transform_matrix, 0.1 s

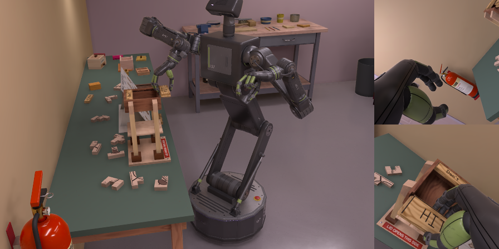R 478 -31 335, 6 9 -99, 85 -52 0, 41, tips 16 17 124, 20 74 125, 4 73 125, -13 71 122, -28 70 109. L 412 389 388, 68 0 -73, -61 55 -57, 33, tips 15 -23 124, 24 -71 125, 6 -71 125, -10 -40 66, -21 -39 59. Base. Camera 1568 1189 952, -64 -63 -44, -69 72 -3
right matrix: 0.515 0.855 0.062 0.478 0.849 -0.519 0.095 -0.031 0.113 0.004 -0.994 0.335; gripper: 0.041; thumb: 0.016 0.017 0.124; index: 0.020 0.074 0.125; middle: 0.004 0.073 0.125; ring: -0.013 0.071 0.122; little: -0.028 0.070 0.109
left matrix: -0.409 -0.610 0.679 0.412 -0.833 0.554 -0.004 0.389 -0.374 -0.567 -0.734 0.388; gripper: 0.033; thumb: 0.015 -0.023 0.124; index: 0.024 -0.071 0.125; middle: 0.006 -0.071 0.125; ring: -0.010 -0.040 0.066; little: -0.021 -0.039 0.059
base: 0.000 0.000 0.000

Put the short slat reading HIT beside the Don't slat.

right matrix: 0.501 0.864 0.060 0.482 0.858 -0.504 0.095 -0.032 0.112 0.004 -0.994 0.331; gripper: 0.027; thumb: 0.015 0.030 0.122; index: 0.021 0.066 0.124; middle: 0.004 0.070 0.124; ring: -0.012 0.068 0.121; little: -0.028 0.071 0.109
left index: 0.024 -0.072 0.125
